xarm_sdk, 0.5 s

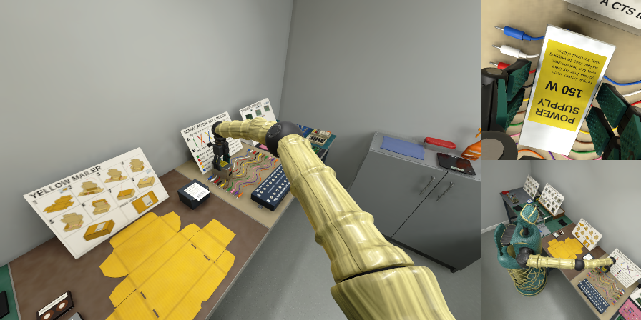R 1012 -57 84, 0 0 -100, 69 -72 0, 74. Base. Head -10 35. Camera 137 -16 726, 81 -14 -57, -17 -98 0
arm.set_servo_cartesian([1011.7, -56.8, 83.9, -179.8, -0.1, 43.7])
arm.set_gripper_position(562)
base.move(0.0, 0.0, 0.0)
head.move(-10.0, 35.1)

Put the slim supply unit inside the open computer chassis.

arm.set_servo_cartesian([1011.6, -56.5, 82.0, -179.8, -0.1, 43.8])
arm.set_gripper_position(258)
base.move(-0.2, 0.0, 0.0)
head.move(-9.9, 35.0)
